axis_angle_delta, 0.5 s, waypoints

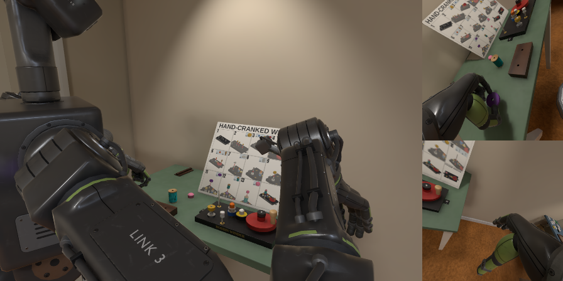R 431 -331 968, -1 0 -100, 100 1 -1, 96, tips 15 -12 123, 21 106 124, 4 106 125, -13 107 122, -28 104 102. L 274 359 841, -1 0 -100, -95 32 0, 17, tips 17 -24 106, 17 -68 108, 6 -45 64, -10 -43 57, -22 -42 52. Base. Camera 18 -589 1264, 52 82 -24, 85 -53 -1

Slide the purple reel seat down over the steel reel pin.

right position: 0.1 0.0 -0.1; rotation: 0.38 0.92 -0.06 0.1; thumb: 0.0 0.0 0.0; index: 0.0 0.0 0.0; ring: 0.0 0.0 0.0; little: 0.0 0.0 0.0
left position: 13.1 -13.7 2.4; rotation: 0.00 0.03 1.00 7.2; gripper: 0.2; thumb: 0.0 -0.2 -0.1; index: 0.1 0.4 -0.2; middle: 0.0 0.0 0.0; ring: 0.0 0.0 0.0; little: 0.0 0.0 0.0
base: 0.0 0.0 0.0
